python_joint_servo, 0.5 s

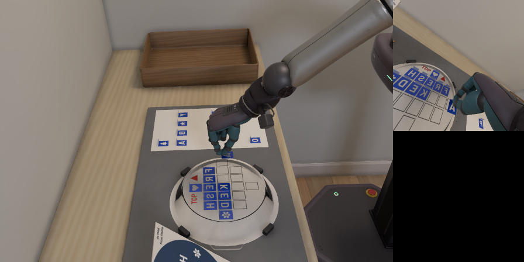R joints -59 57 -41 93 28 8 22, 604 242 109, 7 -1 -100, 99 -11 7, 0, tips 15 40 124, 17 52 126, 7 43 65, -9 41 59, -21 40 53. Torso joints 756. Base. Camera 636 947 750, 3 -77 -63, -100 0 -4
arm.servo_j([-1.022, 0.997, -0.715, 1.626, 0.497, 0.141, 0.379])
arm.gripper.move(0.000)
arm.move_thumb(0.015, 0.040, 0.124)
arm.move_index(0.017, 0.052, 0.126)
arm.move_middle(0.007, 0.043, 0.065)
arm.move_ring(-0.009, 0.041, 0.059)
arm.move_little(-0.021, 0.040, 0.053)
torso.move(0.756)
base.move(0.000, 0.000, 0.000)

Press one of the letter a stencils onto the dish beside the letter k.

arm.servo_j([-1.088, 1.141, -0.778, 1.471, 0.532, 0.228, 0.487])
arm.move_thumb(0.016, 0.048, 0.122)
arm.move_index(0.018, 0.044, 0.123)
arm.move_middle(0.007, 0.044, 0.065)
arm.move_ring(-0.010, 0.042, 0.058)
arm.move_little(-0.021, 0.041, 0.053)
